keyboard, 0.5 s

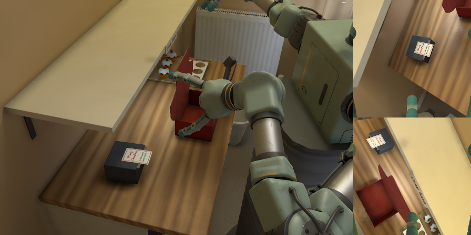R 66 350 991, -71 66 -27, -41 -6 91, 142, tips 0 -82 147, 71 41 147, -71 41 147. L 41 505 674, -53 56 63, 83 18 53, 142, tips 0 82 147, 71 -41 147, -71 -41 147. Base. Camera 886, 0 64 77, 100 -1 0

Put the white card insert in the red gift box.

R> w1 L> w1 B -65 -133 1.3
